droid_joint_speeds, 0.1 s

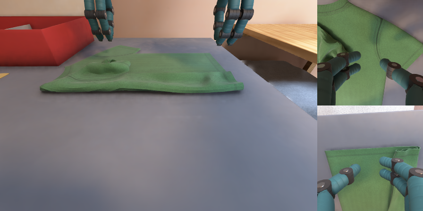R joints 134 56 -116 97 -65 63 57, 521 -140 877, -1 0 -100, -100 0 1, 31, tips 0 -25 146, 12 23 147, -12 23 147. L joints 136 46 -124 80 -54 61 44, 580 131 872, 0 1 -100, 100 0 0, 31, tips 0 25 146, 12 -23 147, -12 -24 147. Torso joints 403. Base. Head 0 38. Camera 185 0 943, 79 0 -62, 0 -100 0

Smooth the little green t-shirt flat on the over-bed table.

[-0.11, -0.14, 0.07, -0.36, 0.07, 0.08, -0.20, 0.75, 0.000, 0.000, 0.000, 0.000, 0.000, 0.000, 0.000, 0.000, 0.000, -0.18, -0.16, 0.10, -0.53, 0.08, 0.19, -0.28, 0.75, 0.000, 0.000, 0.000, 0.000, 0.000, 0.000, 0.000, 0.000, 0.000, 0.000, 0.000, 0.000, 0.00, 0.00, 0.00]
